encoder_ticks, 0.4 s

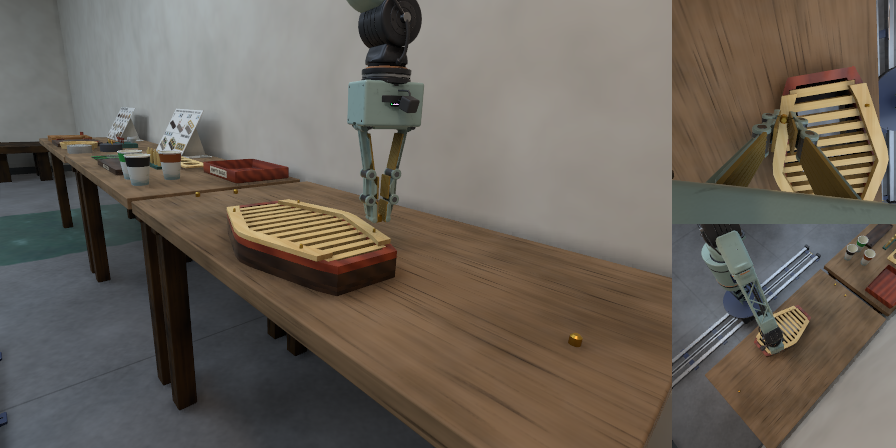R joints 16 48 94 -1 38 96, 837 -239 115, 0 -1 -100, -93 36 -1, 15. Torso joints 144. Camera 273 -741 307, 64 71 -29, 75 -66 4
2233,2593,3114,2036,2479,3136,15,144

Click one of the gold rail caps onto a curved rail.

2230,2600,3116,2047,2475,3130,0,144
